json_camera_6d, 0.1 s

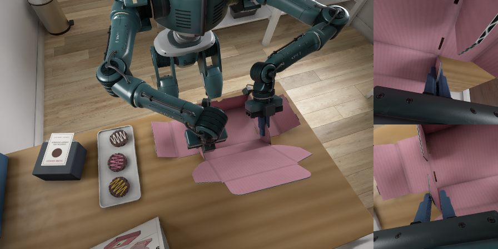R 49 62 699, -4 32 95, 97 -20 11, 20. L 270 26 757, 16 90 41, 97 -23 11, 2. Base. Camera 724, -1 -50 -87
{"right": {"position": [0.049, 0.062, 0.699], "rotation": [-0.228, -0.927, 0.299, 0.973, -0.203, 0.113], "gripper": 0.020}, "left": {"position": [0.270, 0.026, 0.757], "rotation": [-0.189, -0.382, 0.905, 0.968, -0.225, 0.107], "gripper": 0.002}, "base": [0.000, 0.000, 0.000]}

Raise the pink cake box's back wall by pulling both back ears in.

{"right": {"position": [0.050, 0.076, 0.729], "rotation": [-0.225, -0.944, 0.243, 0.973, -0.203, 0.112], "gripper": 0.000}, "left": {"position": [0.270, 0.028, 0.764], "rotation": [-0.182, -0.384, 0.905, 0.971, -0.216, 0.103], "gripper": 0.000}, "base": [0.000, 0.000, 0.000]}
